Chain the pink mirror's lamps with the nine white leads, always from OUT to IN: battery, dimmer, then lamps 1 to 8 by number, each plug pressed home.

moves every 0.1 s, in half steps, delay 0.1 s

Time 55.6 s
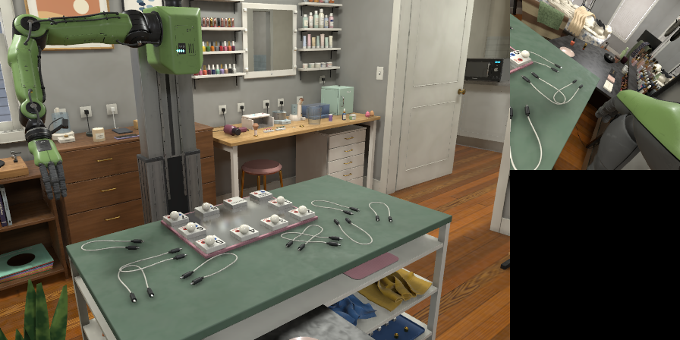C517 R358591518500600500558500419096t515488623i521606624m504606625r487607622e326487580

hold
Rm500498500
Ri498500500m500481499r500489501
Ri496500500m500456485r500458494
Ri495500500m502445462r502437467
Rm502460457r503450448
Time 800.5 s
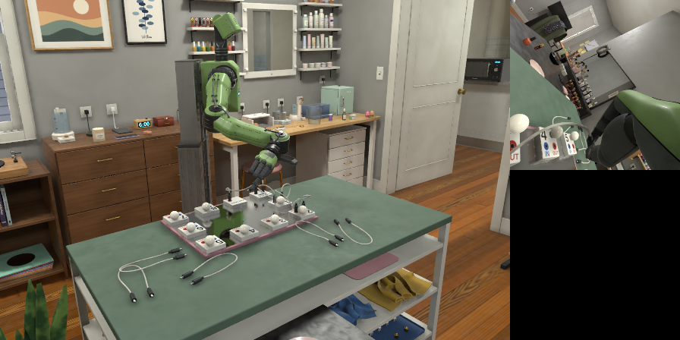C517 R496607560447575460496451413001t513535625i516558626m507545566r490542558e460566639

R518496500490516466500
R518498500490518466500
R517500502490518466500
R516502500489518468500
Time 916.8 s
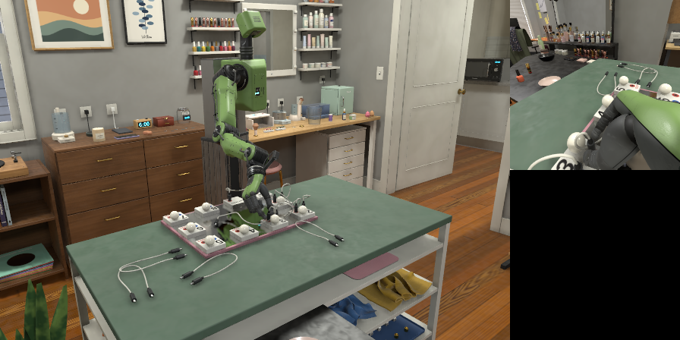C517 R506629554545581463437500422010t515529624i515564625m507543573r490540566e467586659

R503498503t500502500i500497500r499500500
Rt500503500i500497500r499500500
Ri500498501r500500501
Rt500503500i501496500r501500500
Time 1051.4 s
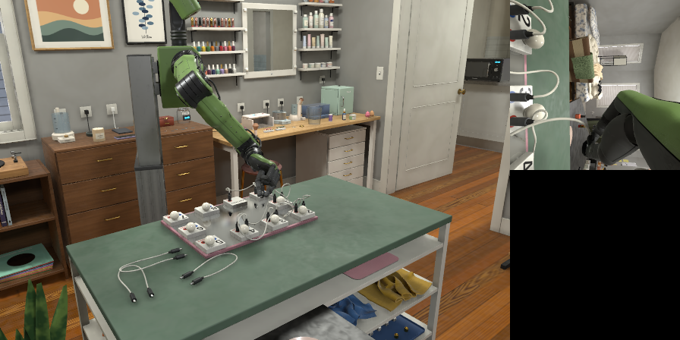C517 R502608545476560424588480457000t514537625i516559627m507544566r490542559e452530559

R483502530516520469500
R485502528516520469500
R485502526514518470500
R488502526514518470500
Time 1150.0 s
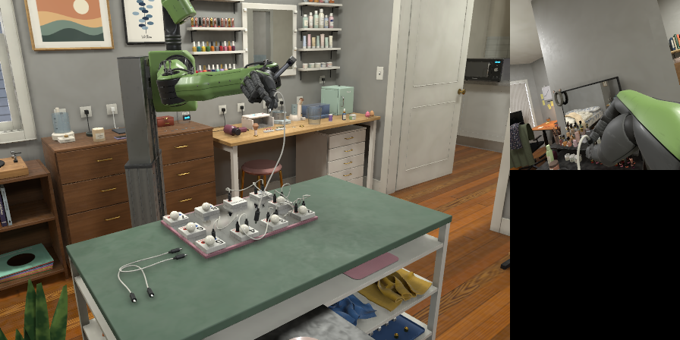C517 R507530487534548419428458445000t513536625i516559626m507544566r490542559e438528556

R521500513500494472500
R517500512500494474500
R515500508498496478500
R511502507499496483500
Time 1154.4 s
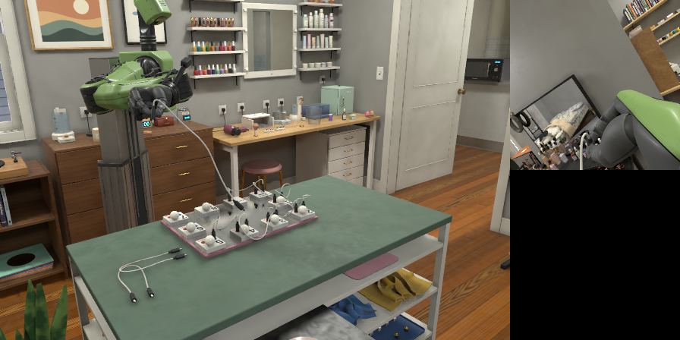C517 R443532467537532413412484456000t514536624i516559626m507544566r490542559e383533553

R519532463504484489500t501508498i501490497
R519534461504482489500t501509498i501489497m500500499r500500499
R519538461504480489500t502511497i502488496m500501498r500501498
R520536465503480487500t502512496i502487495
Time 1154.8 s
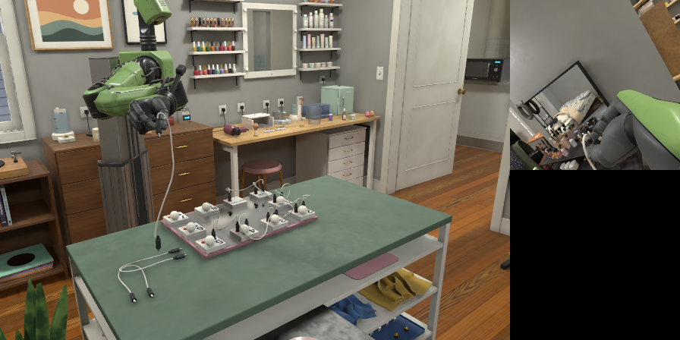C517 R446539460549532419416491446000t514536624i516558626m507544566r490542558e385537554

R518534472503482487500t502514496i502485495m500501498
R515530477502484490500t502515495i502484494
R512526483501488492500r500500499
R508520485502490493500t502511497i502488496m500500499
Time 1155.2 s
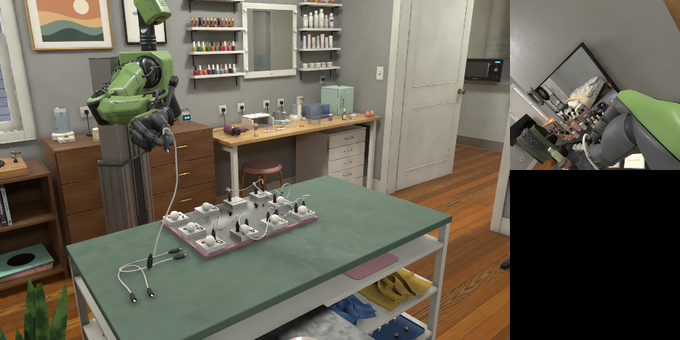C517 R451546454561529426423499436000t513537624i516558626m507545564r490543557e387541555

R505514491501492494500t502507498i501491497
R505510493m500499501r500500501
R502504499500498497500m500499502r500500502
Rm500499502
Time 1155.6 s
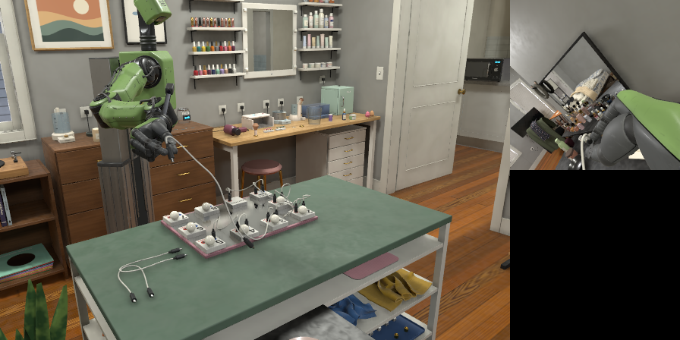C517 R452549452566527430427502432001t514536625i516558626m507545563r490543556e388543555

hold
hold
hold
hold
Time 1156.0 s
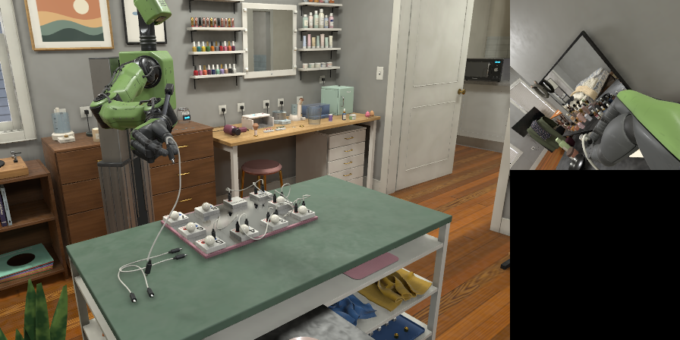C517 R452549452567526430427503432000t514536625i516558626m507544565r490543558e388543555

hold
hold
hold
hold
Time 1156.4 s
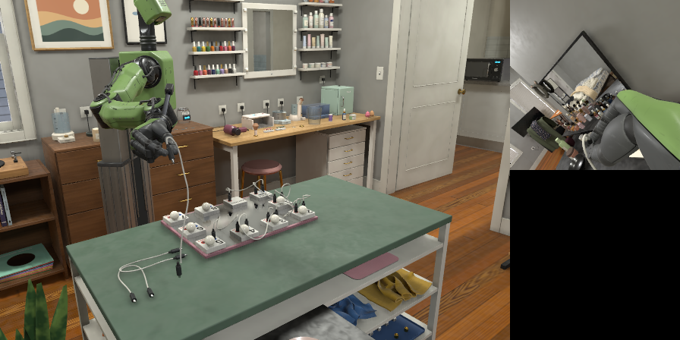C517 R452549452567526430427503432000t514536625i516558626m507544565r490543558e388543555

hold
hold
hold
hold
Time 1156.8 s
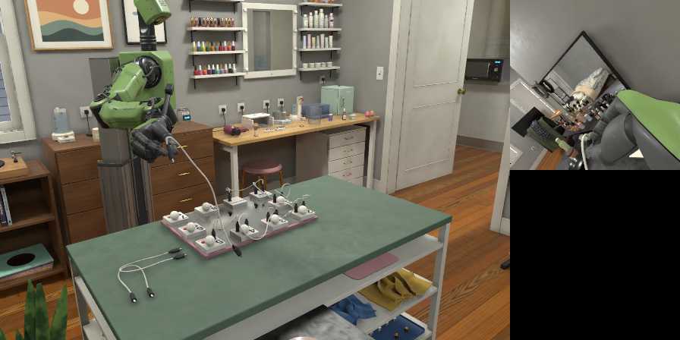C517 R452549452567526430427503432000t514536625i516558626m507544565r490543558e388543555

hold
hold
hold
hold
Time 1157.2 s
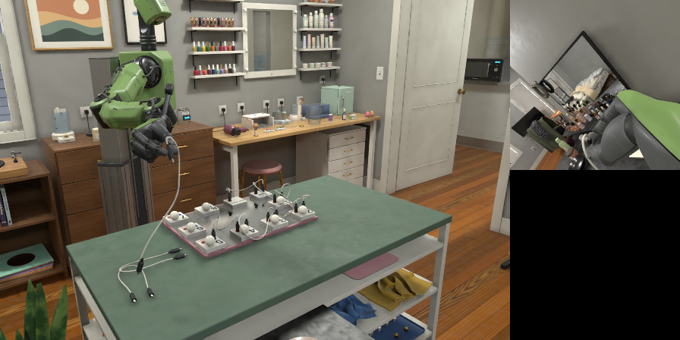C517 R452549452567526430427503432000t514536625i516558626m507544565r490543558e388543555

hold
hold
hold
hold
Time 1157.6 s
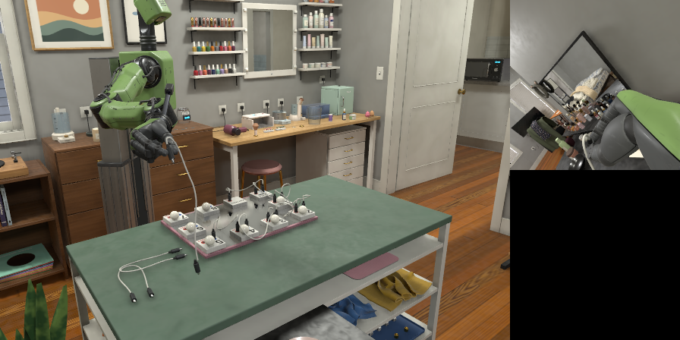C517 R452549452567526430427503432000t514536625i516558626m507544565r490543558e388543555

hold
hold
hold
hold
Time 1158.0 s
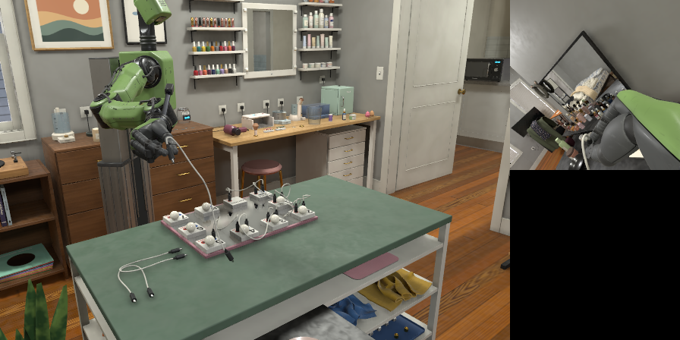C517 R452549452567526430427503432000t514536625i516558626m507544565r490543558e388543555

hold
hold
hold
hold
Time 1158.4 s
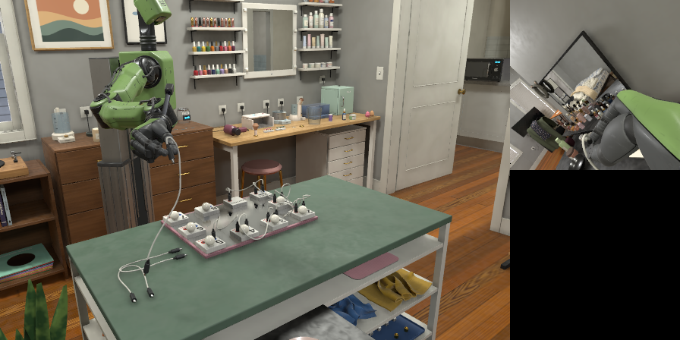C517 R452549452567526430427503432000t514536625i516558626m507544565r490543558e388543555

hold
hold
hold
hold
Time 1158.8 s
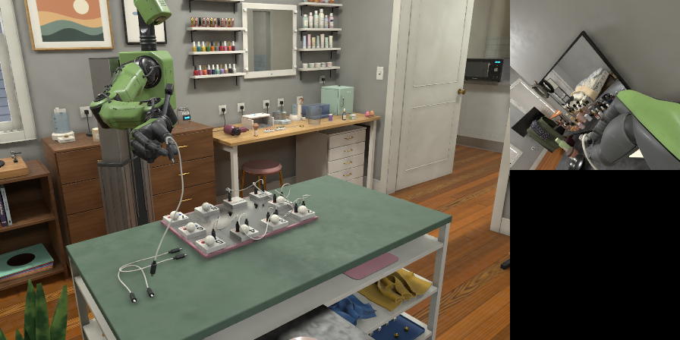C517 R452549452567526430427503432000t514536625i516558626m507544565r490543558e388543555

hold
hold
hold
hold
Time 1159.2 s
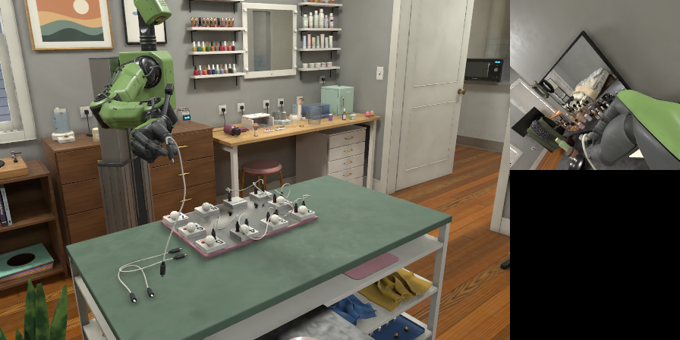C517 R452549452567526430427503432000t514536625i516558626m507544565r490543558e388543555

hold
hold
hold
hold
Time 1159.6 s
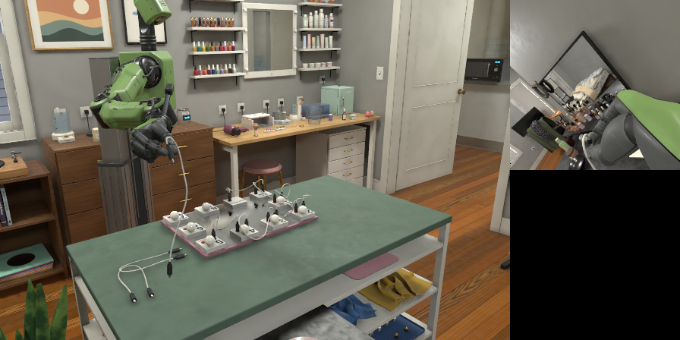C517 R452549452567526430427503432000t514536625i516558626m507544565r490543558e388543555

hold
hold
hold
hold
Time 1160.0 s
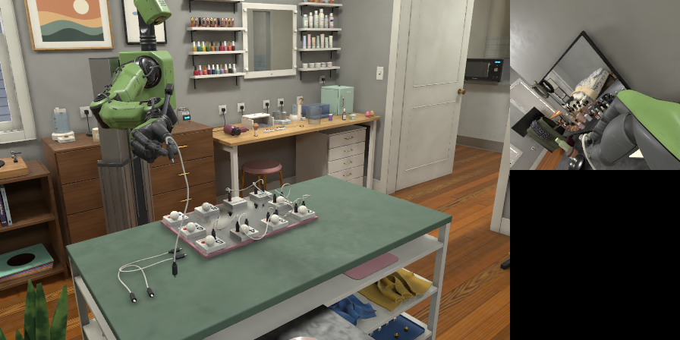C517 R452549452567526430427503432000t514536625i516558626m507544565r490543558e388543555

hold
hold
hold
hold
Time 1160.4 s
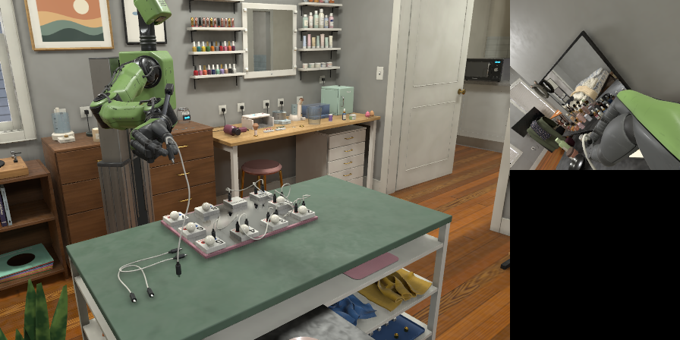C517 R452549452567526430427503432000t514536625i516558626m507544565r490543558e388543555

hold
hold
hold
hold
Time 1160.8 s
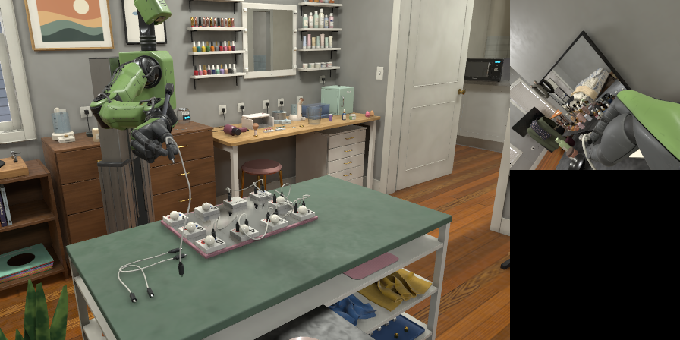C517 R452549452567526430427503432000t514536625i516558626m507544565r490543558e388543555

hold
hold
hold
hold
